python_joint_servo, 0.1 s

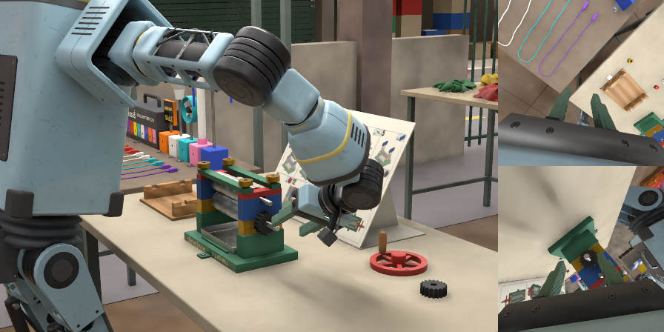R joints 60 94 -94 89 -24 71 78, 234 -468 104, 0 84 -55, -85 28 44, 58. L joints 121 69 -98 113 100 -96 -121, 400 361 319, 0 0 -100, 26 -96 0, 38. Torso joints 500. Base. Camera -761 -1410 544, 67 71 -23, 73 -69 -2
right.servo_j([1.042, 1.638, -1.637, 1.553, -0.422, 1.245, 1.370])
right.gripper.move(0.058)
left.servo_j([2.111, 1.201, -1.711, 1.965, 1.753, -1.681, -2.108])
left.gripper.move(0.038)
torso.move(0.500)
base.move(0.000, 0.000, 0.000)

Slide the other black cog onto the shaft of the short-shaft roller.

right.servo_j([1.055, 1.633, -1.571, 1.491, -0.581, 1.240, 1.511])
right.gripper.move(0.068)
